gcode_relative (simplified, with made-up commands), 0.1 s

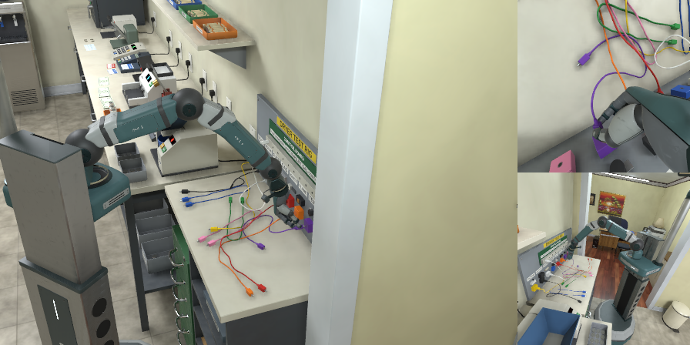R 467 -527 905, 0 -78 -63, 39 58 -71, 2, tips 14 34 124, 16 59 125, 6 45 63. Base. Camera -946 -1194 2007, 75 44 -50, 50 -86 0

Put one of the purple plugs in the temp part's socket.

G91 G1 X1.3 Y-1.5 Z0.1 A0.0 B0.0 C0.0 S0.0
